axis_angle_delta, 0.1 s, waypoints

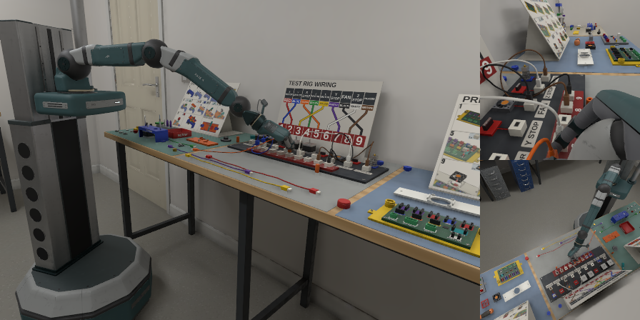R 886 111 50, 40 55 -73, 79 -61 -3, 0, tips 17 35 123, 17 56 125, 7 45 62. Base. Camera 1003 -950 297, -27 92 -27, 96 28 3

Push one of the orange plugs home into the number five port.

position: -0.4 -0.2 -1.1; rotation: -0.60 0.77 0.23 1.2; gripper: 0.0; thumb: 0.1 2.4 -1.0; index: 0.4 -2.5 -1.2; middle: 0.0 0.0 0.0
base: 0.0 0.0 0.0
